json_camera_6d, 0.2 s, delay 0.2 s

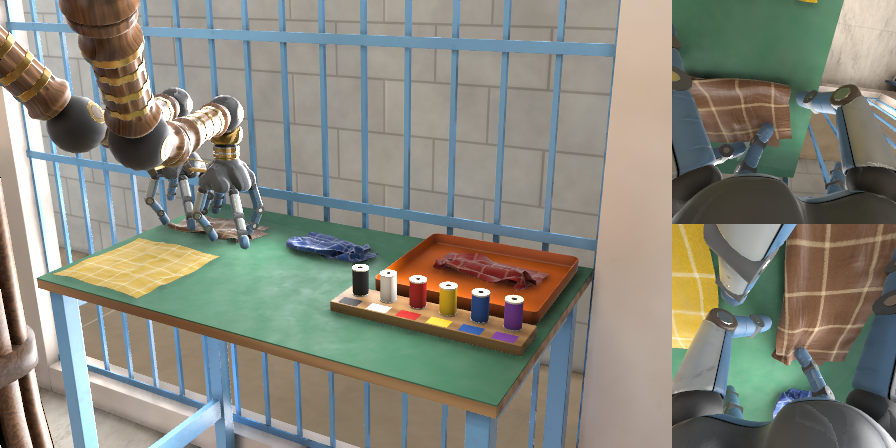R -252 20 1830, 0 96 29, 93 -10 34, 57, tips 0 -38 179, 146 0 157, 0 38 179, -145 0 159. L -390 -18 1945, 0 96 29, -93 10 -35, 55, tips 0 38 179, 146 0 157, 0 -37 179, -146 0 158. Base. Camera 618, -2 -94 -33
{"right": {"position": [-0.252, 0.020, 1.830], "rotation": [-0.357, -0.273, 0.893, 0.934, -0.102, 0.343], "gripper": 0.057, "thumb": [0.000, -0.038, 0.179], "index": [0.146, 0.000, 0.157], "middle": [0.000, 0.038, 0.179], "ring": [-0.145, 0.000, 0.159]}, "left": {"position": [-0.390, -0.018, 1.945], "rotation": [0.359, 0.272, -0.893, -0.933, 0.100, -0.345], "gripper": 0.055, "thumb": [0.000, 0.038, 0.179], "index": [0.146, 0.000, 0.157], "middle": [0.000, -0.037, 0.179], "ring": [-0.146, 0.000, 0.158]}, "base": [0.000, 0.000, 0.000]}

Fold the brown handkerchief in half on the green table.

{"right": {"position": [-0.255, 0.022, 1.826], "rotation": [-0.287, -0.280, 0.916, 0.958, -0.079, 0.276], "gripper": 0.056, "thumb": [0.000, -0.039, 0.179], "index": [0.146, 0.000, 0.157], "middle": [0.000, 0.038, 0.179], "ring": [-0.146, 0.000, 0.158]}, "left": {"position": [-0.386, -0.020, 1.951], "rotation": [0.281, 0.280, -0.918, -0.960, 0.074, -0.271], "gripper": 0.057, "thumb": [0.000, 0.038, 0.179], "index": [0.146, 0.000, 0.158], "middle": [0.000, -0.039, 0.180], "ring": [-0.146, 0.000, 0.157]}, "base": [0.000, 0.000, 0.000]}
